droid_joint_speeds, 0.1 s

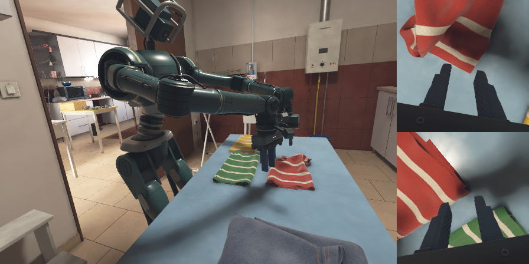R joints 76 26 -91 79 -103 77 -98, 526 -110 873, 5 3 -100, -46 -89 -5, 31. L joints 76 23 -89 66 76 -78 -56, 577 139 878, 8 0 -100, -98 18 -8, 31. Torso joints 433. Base. Camera 574 -763 1172, -40 88 -25, 91 40 -8

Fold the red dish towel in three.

[-0.04, -0.05, -0.06, -0.07, 0.05, -0.01, -0.59, 0.72, -0.06, 0.00, 0.00, -0.05, 0.05, 0.02, -0.35, 0.72, 0.000, 0.000, 0.000, 0.00]
